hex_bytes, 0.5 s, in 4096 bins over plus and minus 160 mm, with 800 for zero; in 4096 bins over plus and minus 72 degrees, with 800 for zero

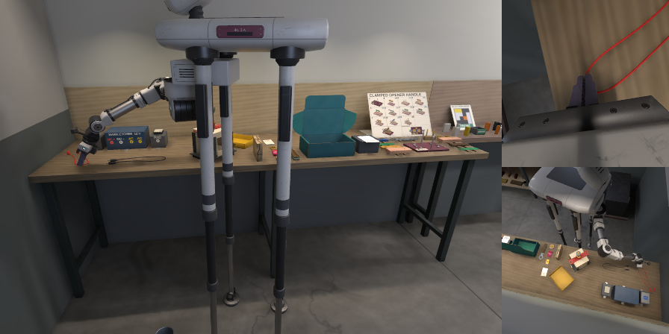R -837 539 1364, -51 86 -5, -10 -1 99, 3. Base. Camera 1366, 0 38 92, 100 0 0

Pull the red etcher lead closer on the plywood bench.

5D46C572E8337F57AFFF5800800800
